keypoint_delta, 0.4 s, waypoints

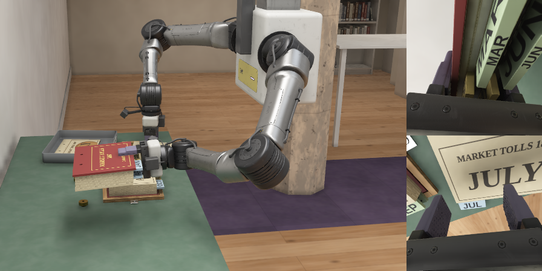R -174 628 1938, 1 100 9, 2 -9 100, 74. L -211 539 1465, -98 7 -19, 7 100 1, 47. Base. Camera 1519, 1 30 95, 100 -2 0

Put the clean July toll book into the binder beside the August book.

R578511476502501506504497506 L499500500497455498504535500 B500500500
